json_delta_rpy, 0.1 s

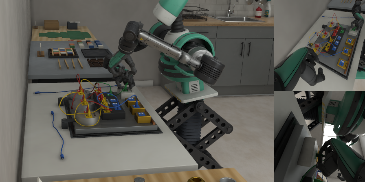R 303 -72 72, 23 79 -56, -92 37 16, 0, tips 14 37 105, 18 58 108, 6 45 63, -10 43 56, -22 42 51. L 400 369 261, -42 -13 -90, -73 63 25, 12, tips 17 -28 106, 18 -66 107, 7 -44 74, -10 -40 66, -21 -39 60. Base. Camera 763 1914 680, -24 -93 -29, -97 24 4

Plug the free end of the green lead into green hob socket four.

{"right": {"position": {"x": 0.1, "y": -0.3, "z": -0.7}, "rotation": {"roll": -0.2, "pitch": 0.3, "yaw": 0.0}}}
